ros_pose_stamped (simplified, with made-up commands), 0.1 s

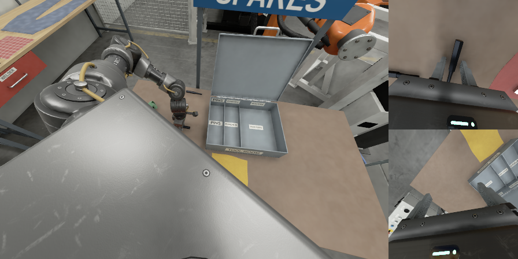R 408 -276 1317, 0 0 -100, 0 100 0, 110. L 353 377 833, 0 0 -100, -87 -50 0, 34. Base. Head 42 62. Camera 98 43 1560, 35 32 -88, 67 -74 0
right_pose: {position: {x: 0.4084, y: -0.2761, z: 1.3169}, orientation: {x: 0.000, y: -1.000, z: 0.000, w: 0.000}}
right_gripper: {position: 0.1100}
left_pose: {position: {x: 0.3528, y: 0.3771, z: 0.8334}, orientation: {x: -0.866, y: 0.501, z: 0.000, w: 0.002}}
left_gripper: {position: 0.0344}
base: {forward: 0.0000, left: 0.0000, turn_left: 0.000}
head: {pan: 0.733, tilt: 1.080}

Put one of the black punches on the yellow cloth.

left_pose: {position: {x: 0.3522, y: 0.3765, z: 0.8333}, orientation: {x: -0.866, y: 0.501, z: 0.000, w: 0.002}}
left_gripper: {position: 0.0294}
base: {forward: 0.0000, left: 0.0000, turn_left: -0.001}
